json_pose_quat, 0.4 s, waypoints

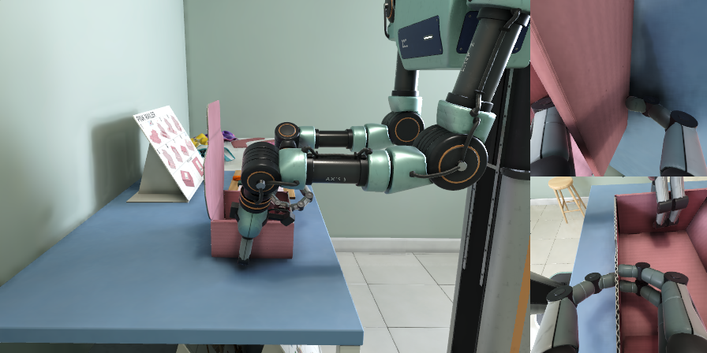R 383 -44 56, 1 77 -64, 100 0 1, 0, tips 0 -9 128, 12 6 129, -12 6 130. L 484 91 16, 17 -46 -87, 8 89 -46, 19, tips 0 17 128, 12 -19 130, -12 -19 130. Base. Camera 434 872 373, 1 -97 -24, -100 -1 0
{"right": {"position": [0.383, -0.044, 0.056], "rotation": [0.296, -0.637, -0.643, -0.304], "gripper": 0.000, "thumb": [0.000, -0.009, 0.128], "index": [0.012, 0.006, 0.129], "middle": [-0.012, 0.006, 0.130]}, "left": {"position": [0.484, 0.091, 0.016], "rotation": [0.091, 0.020, 0.967, -0.238], "gripper": 0.019, "thumb": [0.000, 0.017, 0.128], "index": [0.012, -0.019, 0.130], "middle": [-0.012, -0.019, 0.130]}, "base": [0.000, 0.000, 0.000]}

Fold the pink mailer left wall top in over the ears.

{"right": {"position": [0.382, -0.045, 0.049], "rotation": [0.298, -0.639, -0.643, -0.299], "thumb": [0.000, 0.008, 0.116], "index": [0.012, -0.008, 0.121], "middle": [-0.012, -0.009, 0.121]}, "left": {"position": [0.485, 0.090, 0.020], "rotation": [0.108, 0.029, 0.953, -0.281], "gripper": 0.001, "thumb": [0.000, -0.002, 0.117], "index": [0.012, -0.006, 0.123], "middle": [-0.012, -0.004, 0.123]}}
